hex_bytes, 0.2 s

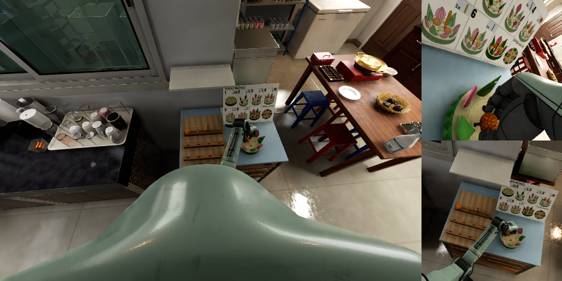R 258 861 517, 14 96 -23, 64 9 77, 29, tips 20 32 149, 31 80 150, 8 81 150, -14 51 68. Camera 952, 0 86 50, 100 0 0

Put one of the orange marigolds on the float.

80D8078427FA7F5804E02800800800800800800800800800800800800
